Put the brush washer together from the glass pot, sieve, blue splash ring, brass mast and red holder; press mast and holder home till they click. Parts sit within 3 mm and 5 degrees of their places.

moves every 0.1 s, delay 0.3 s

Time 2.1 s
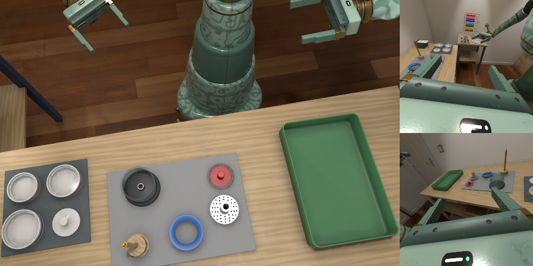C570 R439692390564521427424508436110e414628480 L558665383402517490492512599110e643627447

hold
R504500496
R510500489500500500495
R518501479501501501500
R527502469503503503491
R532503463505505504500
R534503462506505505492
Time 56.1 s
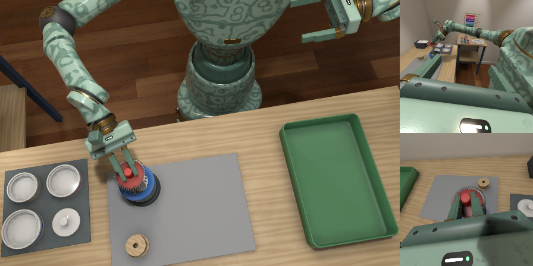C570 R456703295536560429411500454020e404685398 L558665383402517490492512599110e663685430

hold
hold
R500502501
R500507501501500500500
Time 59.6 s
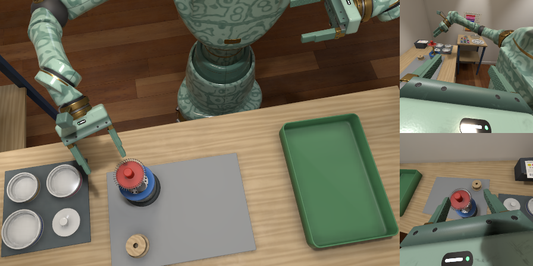C570 R443688299537560429411500454077e400679403 L558665383402517490492512599110e663685430

R492495500
hold
hold
hold
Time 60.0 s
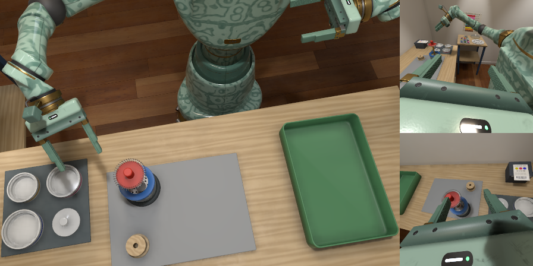C570 R433681299537560429411500454077e399677403 L558665383402517490492512599110e663685430

hold
hold
R500499500
hold
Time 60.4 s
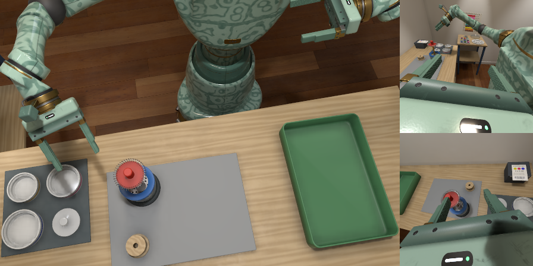C570 R432680299537560429411500454077e399677403 L558665383402517490492512599110e663685430

hold
hold
hold
hold
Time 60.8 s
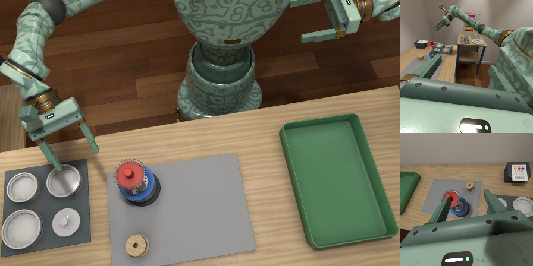C570 R432680299537560429411500454077e399677403 L558665383402517490492512599110e663685430

done
